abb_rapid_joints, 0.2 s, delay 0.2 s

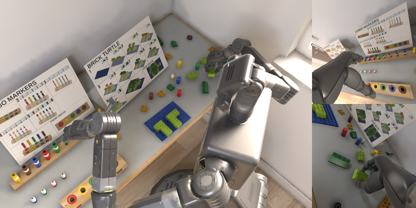R joints -48 24 57 101 82 -65 -59, 117 -555 45, 1 0 -100, 99 17 1, 14, tips 17 27 124, 21 67 125, 7 44 63, -10 41 56, -22 41 51. L joints 66 33 -48 116 45 -107 57, 468 135 336, 0 0 -100, -100 0 0, 96, tips 15 12 123, 21 -106 124, 4 -106 125, -13 -107 122, -28 -104 102. Torso joints 371. Base. Camera 92 596 1455, 14 -51 -85, -95 -32 4
T_ROB_R: MoveAbsJ [-47.9,24.5,56.7,101.3,82.2,-65.1,-59.3], vmax, fine, tool0;
T_ROB_R: g_MoveTo 13.8;
T_ROB_R: Set_thumb [17.3,26.8,124.2];
T_ROB_R: Set_index [20.6,66.7,125.4];
T_ROB_R: Set_middle [6.8,44.4,63.2];
T_ROB_R: Set_ring [-10.2,41.4,56.5];
T_ROB_R: Set_little [-21.6,41.0,51.2];
T_ROB_L: MoveAbsJ [65.5,33.0,-47.9,116.5,44.9,-107.3,56.9], vmax, fine, tool0;
T_ROB_L: g_MoveTo 96.0;
T_ROB_L: Set_thumb [15.1,12.0,123.1];
T_ROB_L: Set_index [21.1,-105.7,124.2];
T_ROB_L: Set_middle [4.0,-106.2,125.3];
T_ROB_L: Set_ring [-12.5,-106.9,121.5];
T_ROB_L: Set_little [-28.1,-104.4,102.2];
Set_torso [371.2];
Set_base [0.0,0.0,0.0];

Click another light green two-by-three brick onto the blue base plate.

T_ROB_R: MoveAbsJ [-48.8,26.2,51.2,116.9,79.1,-68.1,-52.7], vmax, fine, tool0;
T_ROB_R: g_MoveTo 0.0;
T_ROB_R: Set_thumb [21.3,56.3,112.6];
T_ROB_R: Set_index [19.7,38.4,113.8];
T_ROB_R: Set_middle [6.8,45.2,62.5];
T_ROB_R: Set_ring [-10.2,43.0,55.7];
T_ROB_R: Set_little [-21.5,41.8,51.3];
